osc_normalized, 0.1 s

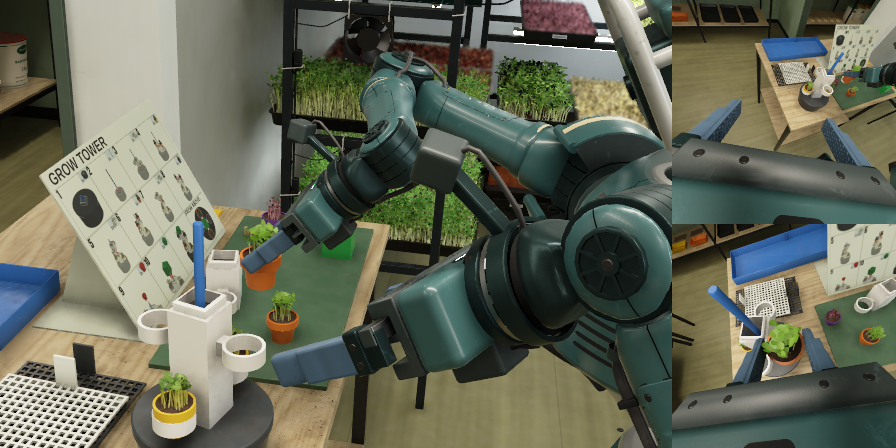R 464 -165 280, 70 -19 -68, -26 -96 0, 49. L 384 271 439, 63 -54 -56, -66 -75 -1, 110. Base. Camera 424 759 737, -5 -91 -41, -100 3 4

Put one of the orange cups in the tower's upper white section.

[0.016, 0.091, -0.024, -0.004, 0.007, 0.082, 0.13, 0.000, 0.000, 0.000, 0.000, 0.000, 0.000, -1.00, 0.000, 0.000, 0.000]
